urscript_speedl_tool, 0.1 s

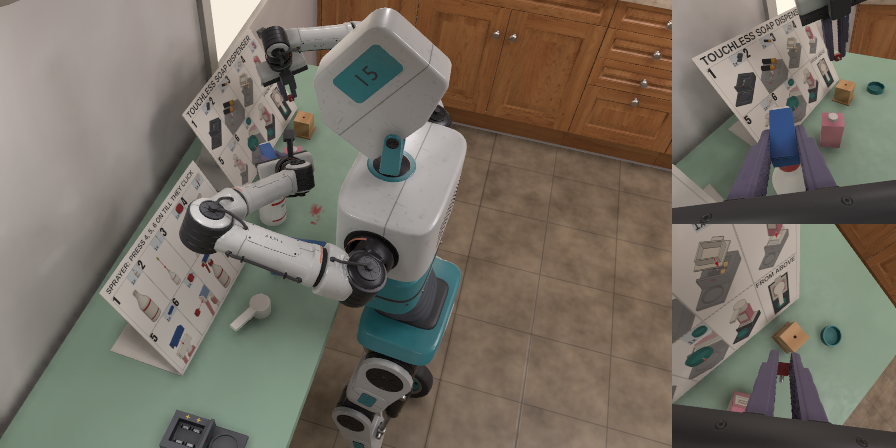R -99 1255 1540, 10 93 36, 91 -23 35, 15. L -135 1224 1248, -33 54 77, 92 0 39, 30. Base. Camera 1457, 2 76 64, 100 -3 0

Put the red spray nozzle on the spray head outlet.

speedl(in_tool([-0.143, -0.146, -0.131, 0.23, 0.26, 0.04]), a=5) # right
rq_move(255) # right
speedl(in_tool([0.000, 0.000, 0.000, 0.00, 0.00, 0.00]), a=5) # left
rq_move(215) # left
set_base([0.000, 0.000, 0.00])
